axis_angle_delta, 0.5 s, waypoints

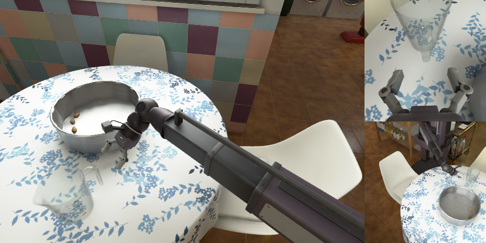R 316 703 871, -61 50 -61, 61 79 3, 70. Camera -50 425 1435, 71 11 -69, 16 -99 2

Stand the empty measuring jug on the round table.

position: 2.6 -1.8 0.8; rotation: 0.60 0.80 -0.01 3.2
